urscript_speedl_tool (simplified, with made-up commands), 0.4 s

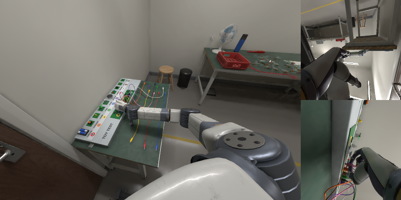R -220 574 546, -7 44 90, -100 -5 -5, 0, tips 17 35 106, 21 56 108, 6 45 63, -10 43 56, -22 42 51. L -262 701 -182, -17 -70 69, -62 -47 -63, 96, tips 15 12 123, 21 -106 124, 4 -106 125, -13 -107 122, -28 -104 102. Base. Head -30 44. Camera 1376, 0 70 71, 100 0 0

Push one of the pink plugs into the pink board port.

right: speedl(in_tool([0.000, 0.000, 0.000, 0.00, 0.00, 0.00]), a=5)
right: rq_move(255)
right: set_thumb([0.005, 0.019, -0.012])
right: set_index([0.006, -0.015, -0.014])
right: set_middle([0.000, 0.000, 0.000])
right: set_ring([0.000, 0.000, 0.000])
right: set_little([0.000, 0.000, 0.000])
left: speedl(in_tool([0.000, 0.000, 0.000, 0.00, 0.00, 0.00]), a=5)
left: rq_move(0)
left: set_thumb([0.000, 0.000, 0.000])
left: set_index([0.000, 0.000, 0.000])
left: set_middle([0.000, 0.000, 0.000])
left: set_ring([0.000, 0.000, 0.000])
left: set_little([0.000, 0.000, 0.000])
set_base([0.000, 0.000, 0.000])
set_head([0.00, 0.00])
